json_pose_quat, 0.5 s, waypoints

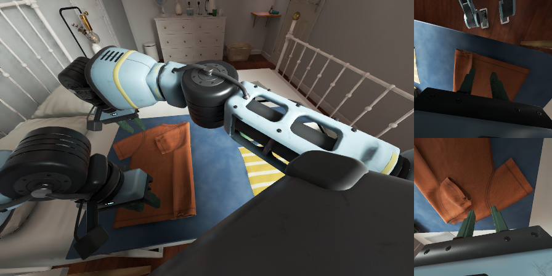R 643 -8 878, 6 -22 -97, 42 89 -17, 36. L 363 29 879, -11 -23 -97, 39 88 -25, 34. Base. Head -31 49. Camera 204 -41 1233, 56 -34 -75, -52 -85 0
{"right": {"position": [0.643, -0.008, 0.878], "rotation": [0.055, 0.209, 0.971, -0.100], "gripper": 0.036}, "left": {"position": [0.363, 0.029, 0.879], "rotation": [0.030, -0.206, -0.970, 0.124], "gripper": 0.034}, "base": [0.000, 0.000, 0.000], "head": [-0.549, 0.850]}

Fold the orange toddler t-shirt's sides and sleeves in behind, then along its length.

{"right": {"position": [0.643, -0.009, 0.877]}, "base": [0.023, 0.038, 0.002], "head": [-0.547, 0.849]}
